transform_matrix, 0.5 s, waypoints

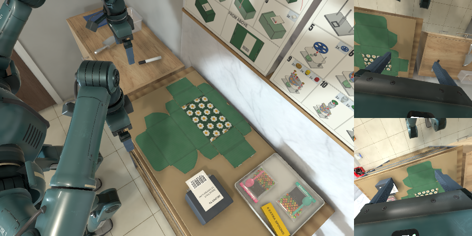R 365 -201 304, 0 0 -100, 0 100 0, 110. L 495 94 305, 0 0 -100, 0 100 0, 110. Base. Camera 351 -513 815, 28 45 -85, 87 -49 2
right matrix: -1.000 0.000 0.000 0.365 0.000 1.000 0.000 -0.201 0.000 0.000 -1.000 0.304; gripper: 0.110
left matrix: -1.000 0.000 0.000 0.495 0.000 1.000 0.000 0.094 0.000 0.000 -1.000 0.305; gripper: 0.110
base: 0.000 0.000 0.000

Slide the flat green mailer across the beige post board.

right matrix: -1.000 0.000 0.000 0.365 0.000 1.000 0.001 -0.201 0.000 0.001 -1.000 0.304
left matrix: -1.000 0.000 0.001 0.494 0.000 1.000 0.000 0.093 -0.001 0.000 -1.000 0.305
base: 0.010 0.018 -0.023
